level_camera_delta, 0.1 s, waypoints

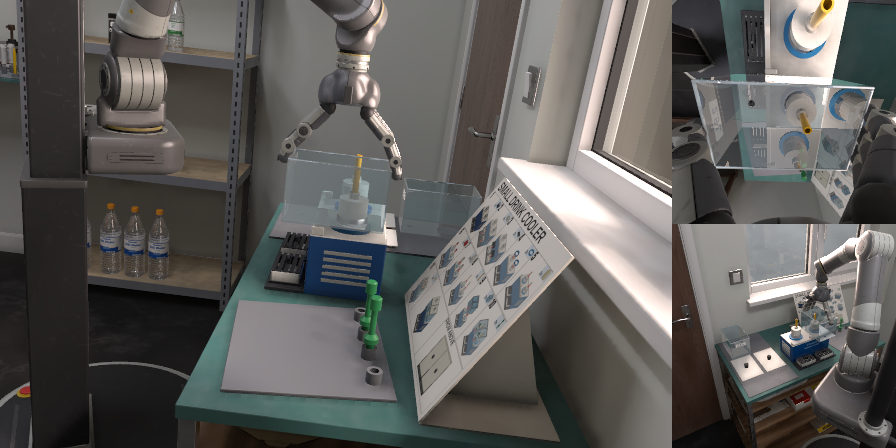R 39 257 1173, 0 100 0, 100 0 -6, 152, tips 0 -109 165, 30 104 170, 0 104 169, -30 104 169. Base. Camera 507, 3 31 95, 99 -11 0

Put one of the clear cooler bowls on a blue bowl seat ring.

R499497497502500499500t500524512i500486507m500492504r500485507 B500500500
